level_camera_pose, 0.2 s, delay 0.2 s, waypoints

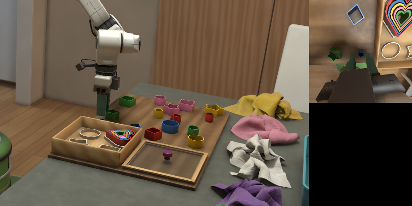R -107 570 1571, 1 100 0, -15 0 -99, 33. Base. Camera 643, 3 32 95, 99 -11 0
R473642643501600500485500401033 B500500500

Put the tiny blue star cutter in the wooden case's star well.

R473644643500600500485500401033
